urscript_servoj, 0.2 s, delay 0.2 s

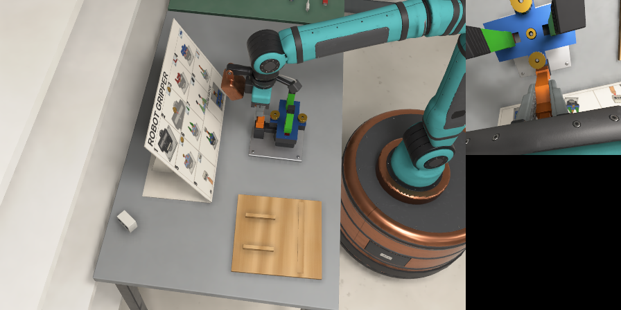R joints 10 0 100 0 80 16, 651 -107 957, 0 -1 -100, 45 89 0, 20. Camera 1012 660 2082, -18 -49 -85, -95 32 2
servoj([0.1765, 0.0066, 1.7392, -0.0057, 1.3912, 0.2872])
rq_move(210)

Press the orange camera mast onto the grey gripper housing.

servoj([0.1756, 0.0097, 1.7573, -0.0068, 1.3719, 0.2883])
rq_move(255)
